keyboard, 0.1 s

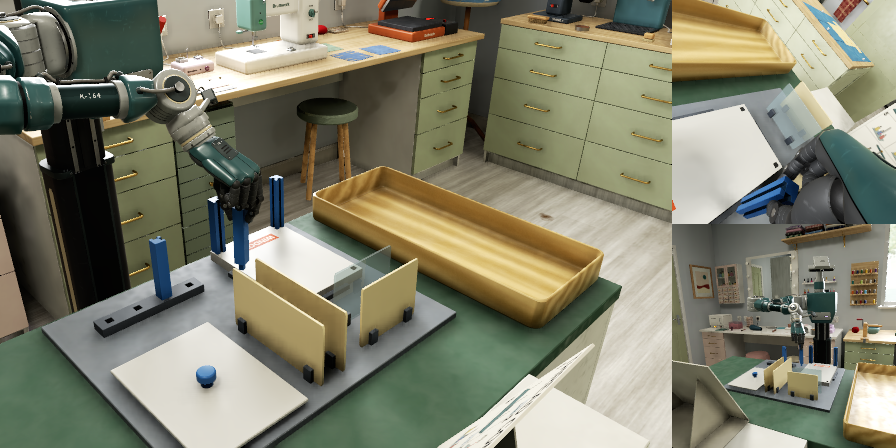R -150 490 935, 0 100 -1, 96 0 -28, 5, tips 16 33 124, 15 63 125, 7 44 64, -10 41 57, -21 41 52. Base. Camera 650, 1 47 88, 100 -3 0

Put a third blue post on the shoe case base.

> d24 w5 q7 x5 ring 0 1 -1 little 0 1 -1
